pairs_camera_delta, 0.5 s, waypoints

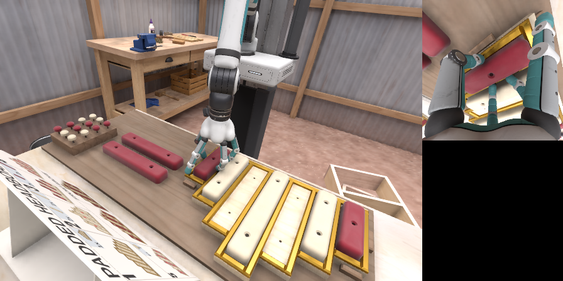R 10 59 679, -9 84 54, 84 35 -42, 58, tips 0 -38 147, 100 -33 140, 22 29 145, -22 30 145, -94 -30 144. Base. Camera 474, 9 -84 -54

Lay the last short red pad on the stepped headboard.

position x=-5 y=-27 z=-14 rotation rx=-0.2 ry=+2.6 rz=+1.8 grip=+7 thumb thumb_x=+0 thumb_y=-2 thumb_z=+0 index index_x=+2 index_y=-1 index_z=-2 middle middle_x=+2 middle_y=+3 middle_z=+1 ring ring_x=-3 ring_y=+4 ring_z=+1 little little_x=-4 little_y=-1 little_z=-2 | base forward=+0 left=+0 turn_left=+0.0
